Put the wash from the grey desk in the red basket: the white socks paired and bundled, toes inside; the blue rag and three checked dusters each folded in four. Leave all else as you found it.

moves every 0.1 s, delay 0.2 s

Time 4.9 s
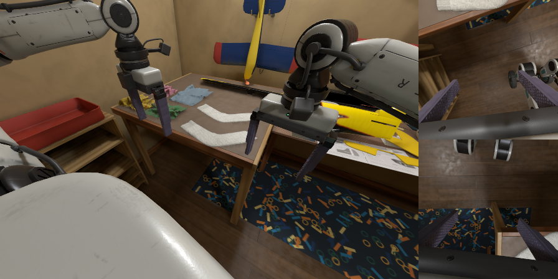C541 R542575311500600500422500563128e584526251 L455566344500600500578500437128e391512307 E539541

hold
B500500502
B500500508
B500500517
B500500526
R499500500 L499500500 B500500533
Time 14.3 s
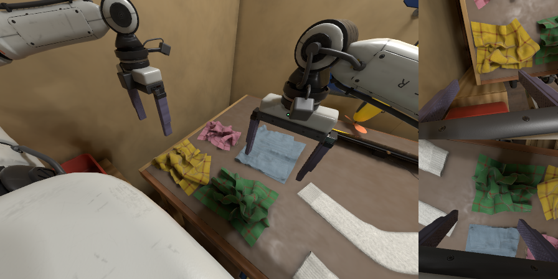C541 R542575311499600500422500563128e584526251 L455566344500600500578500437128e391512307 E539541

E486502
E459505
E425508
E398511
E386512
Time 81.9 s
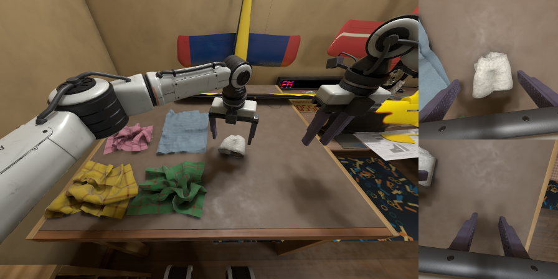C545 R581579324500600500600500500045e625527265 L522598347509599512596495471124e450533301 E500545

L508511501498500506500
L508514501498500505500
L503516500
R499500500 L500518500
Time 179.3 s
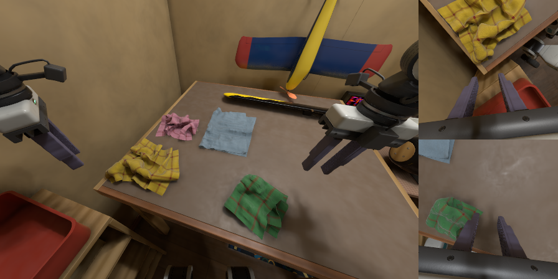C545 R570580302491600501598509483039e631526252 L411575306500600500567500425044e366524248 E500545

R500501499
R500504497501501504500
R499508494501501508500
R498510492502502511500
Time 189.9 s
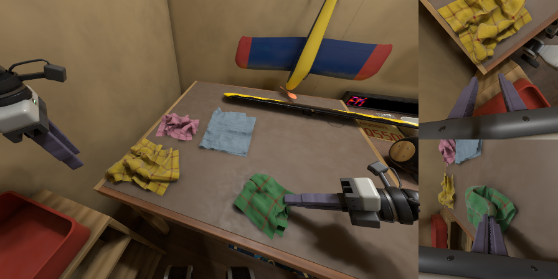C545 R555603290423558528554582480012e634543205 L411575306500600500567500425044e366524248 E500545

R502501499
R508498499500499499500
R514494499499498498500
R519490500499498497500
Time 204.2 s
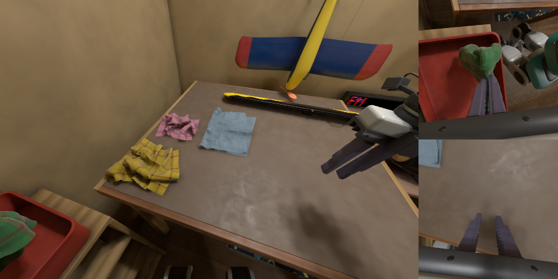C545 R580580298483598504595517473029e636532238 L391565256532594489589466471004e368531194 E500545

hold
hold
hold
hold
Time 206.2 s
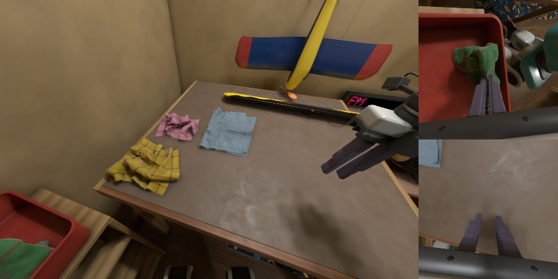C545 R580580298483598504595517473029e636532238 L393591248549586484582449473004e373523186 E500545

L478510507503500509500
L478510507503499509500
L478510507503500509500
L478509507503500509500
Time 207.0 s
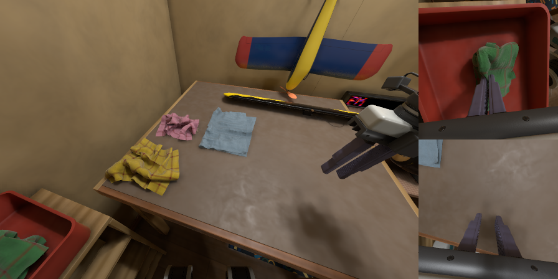C545 R580580298483598504595517473029e636532238 L374600254525597492592474470004e372524187 E500545

L487508505502500506500
L492504502
hold
L500500500
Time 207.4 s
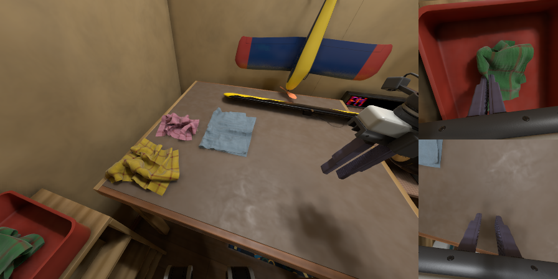C545 R580581298483598504595517473029e636532238 L368604256517598494594482469004e372524188 E500545

hold
hold
L501506500501500504500
L503511500502500507500
L504512500502500508500
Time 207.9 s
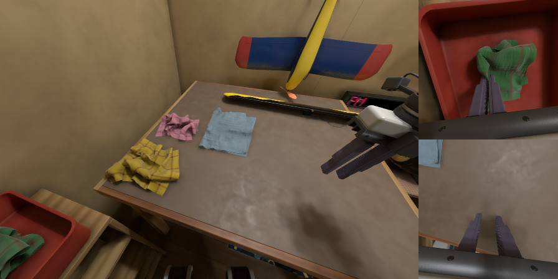C545 R580581298483598504595517473029e636532238 L368604256516599495594483469004e372524187 E500545

L504511500502500507500
L503507500502500504500
hold
hold
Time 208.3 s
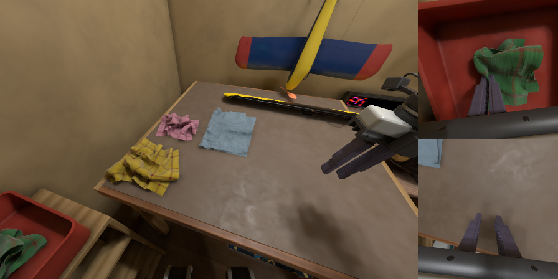C545 R580581298483598504595517473029e636532238 L369609256505600498595494469004e374522185 E500545

hold
hold
L496501501500500500512
L492501502500500501528
L491500503
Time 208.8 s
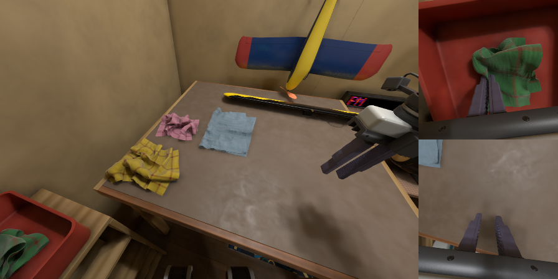C545 R580581298483598504595517473029e636532238 L369609256505600498595495469004e373522185 E500545

L491500503500500501532
L493500502
L495500502
hold
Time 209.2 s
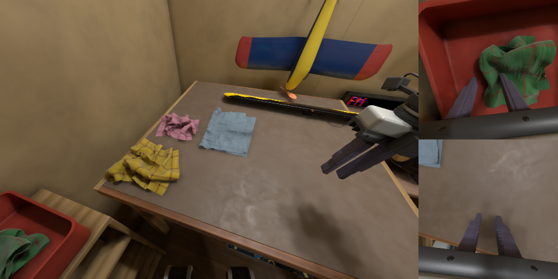C545 R580581298483598504595517473029e636532238 L365609258504600498595496469048e373523187 E500545

L499498500
L500491500
L501483500
L502477499
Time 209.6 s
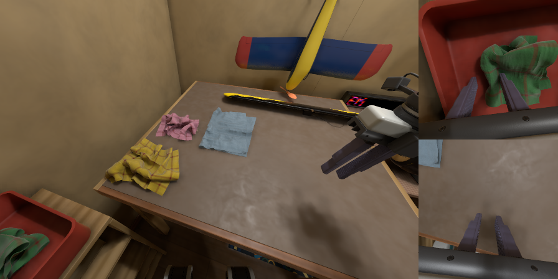C545 R580580298483598504595517473029e636532238 L365606258504600498595496469048e373522187 E500545

L502473500e503501494
L506469501500501501500
L510465503500502501500
L516462506500503501500
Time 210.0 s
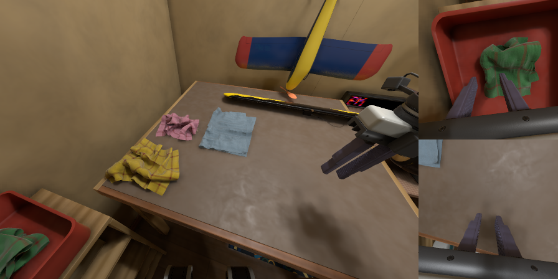C545 R580580298483599504595517473029e636532238 L366595258503600499595497468048e374522185 E500545

L520462508501504501497
L519466508501505501500
L516473507500504501500
L510486505
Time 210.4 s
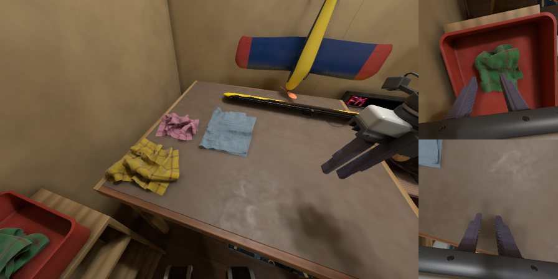C545 R580580298483598504595517473029e636532238 L373579261500600500593500463048e373521186 E500545

L503496502
L500500500500501499500
L500500500
hold
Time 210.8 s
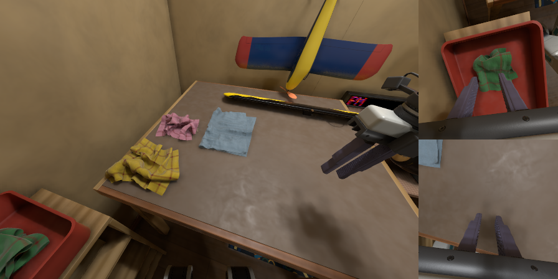C545 R580580298483598504595517473029e636532238 L376575262500600500592500461045e372520188 E500545

hold
R498500502 L508499511501502500500e493505512
R497500504500500499500 L516496522501506500500
R496501506 L521495530501509500500
R495500506 L526494535501510499500
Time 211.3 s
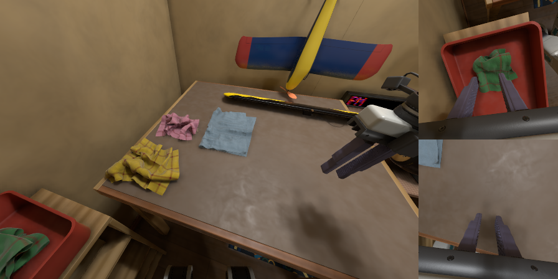C545 R579580299483599504595517473029e635532240 L379574265500600501591500458045e369522194 E500545

R494500507500500499500 L530493539501511499500
R493500509 L532494541501512499500
R492500509499500499500 L533495541502512498500
R492500509499500499500 L533496539502512498500
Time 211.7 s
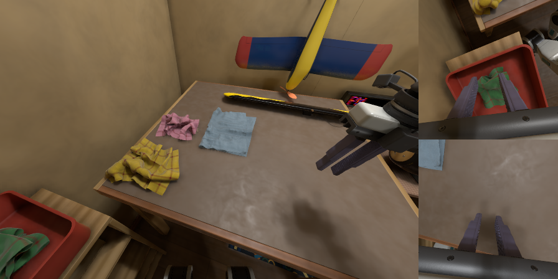C545 R577580303485599504595515473029e634531244 L392571283501600502582500442045e362529218 E500545

R492500510500500499500 L533498537502513499500e506524563
R490501512500500499500 L535500534502513499500e510513553
R488501513500500498500 L537501532502513498500e513506546
R486502515500501498503 L538503531502514498497e515501542
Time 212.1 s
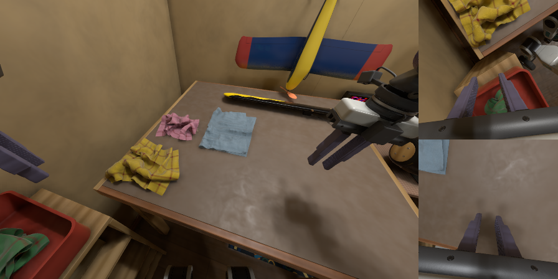C545 R573581306487599503595514473029e632529252 L405571298504600503571500429045e364540246 E500545

R484502516500501499500e488491522 L541504530502515498500e515494538
R483503517500501499500 L542504529502515498500e517489535
R481502518500501498500 L543504529502515497500
R480503519 L543505528502515497500
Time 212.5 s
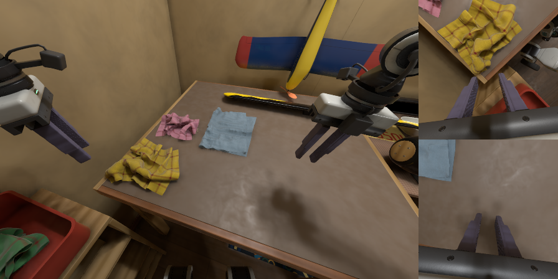C545 R567581313489599503595511471029e626526262 L423571312507600504553500415042e372538264 E500545

R480504519500501499500 L544507527501516497500
R480505519500501498500 L544506526501516498500
R480505519500501498500e490498514 L542507525501514498500e523480523
R481505518 L540507524501514497500
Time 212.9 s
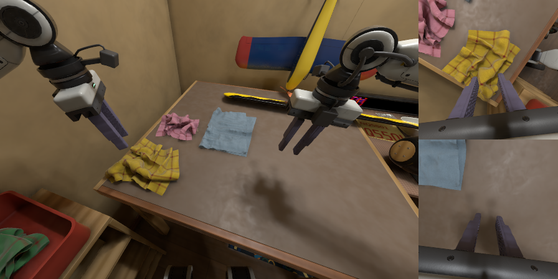C545 R558583322492600502595508470032e618524273 L443574324511599503532499405042e385539280 E500545

R482504516499500498500 L537506523502513497500
R482505516 L536509523501513498500
R483507516500500499500 L534511523501512498500
R485509515500500499500 L534513521501511498500
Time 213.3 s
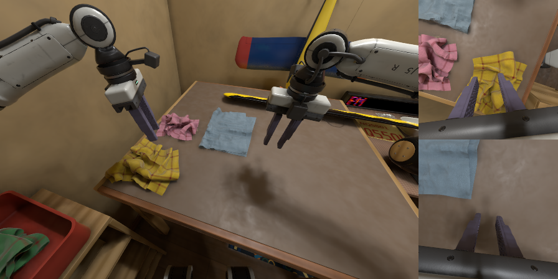C545 R550585329495600501595505470032e609523282 L460577334515599501511499401042e397534290 E500545

R484511514500500498500 L533517521501511498500
R484513514 L533521521501512498500
R484515514500500499500 L532523520501511498500
R485516513500500499500 L531524519500511498500
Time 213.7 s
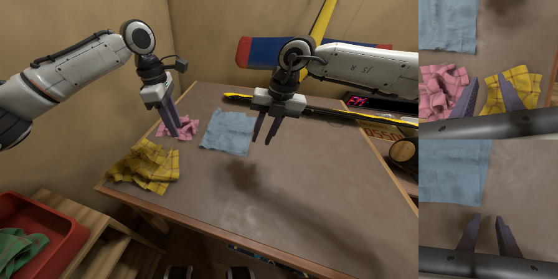C545 R542590336497600500595503470032e601525289 L475584344517599498492499400042e412537298 E500545

R486515512500500499500 L528523518500510498500
R487513511501500499500 L525521516501508498500
R489511509501500499500 L521518513501507498500
R492509508500500499500 L516514511501506499500
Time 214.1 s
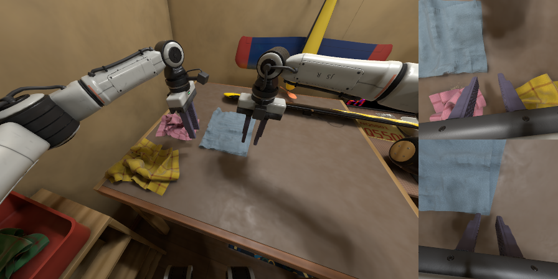C545 R535597342499600499595501469032e592527294 L490595353519598494475499403042e428541301 E500545

R495505504 L509507507
L503502502
hold
hold
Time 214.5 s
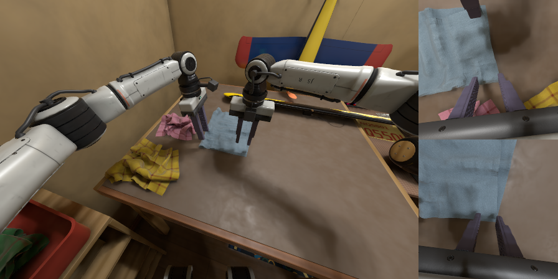C545 R533600344500600499595500469032e589528295 L494599356520598493469499405042e434542302 E500545

R502509506501495501509 L502510500e500501500
R503518510501489502514 L503520500
R503522509500490502500 L503522500
R502520505500494502500 L502520500
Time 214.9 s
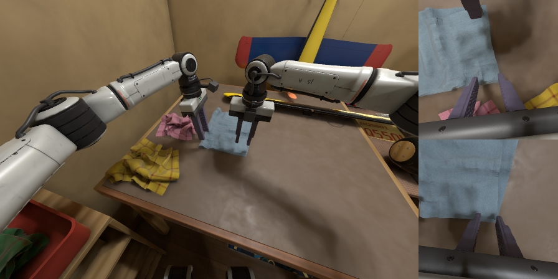C545 R533602346499600500597501475032e589531296 L495602356520598494470500405042e435543302 E500545

R501516502 L501515500
R500513501 L501510500
R499507500 L500505500
hold
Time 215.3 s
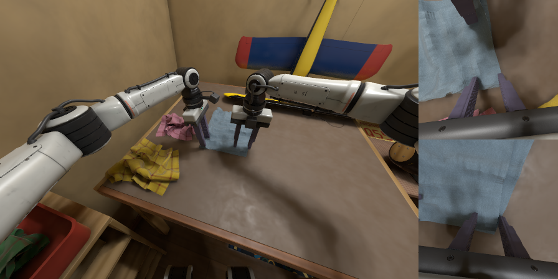C545 R534611348497600500598503482046e589535296 L496611355520598493469500405042e435547302 E500545

hold
hold
R500502500 L500502500
R500503500 L500504500
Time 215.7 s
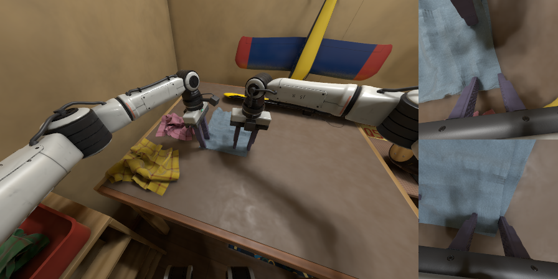C545 R534612348497600500598503482046e589535296 L496611355520598494470500405042e435547302 E500545

R500504500 L500505500
R500504501500500500490 L500505500500500500490
R498504501500499500490 L500505501
R496504501500499500490 L500505502500500500490
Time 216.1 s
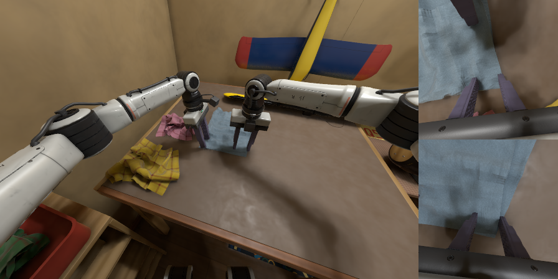C545 R534613348497600500598503482046e589536296 L496612356520598494469500405042e435548302 E500545

R495504501 L501505502
R494504501500500501490 L501505503500500500500
R494504501500500501490 L500505503500500500490
R495504501499500500490 L500505503500500500490
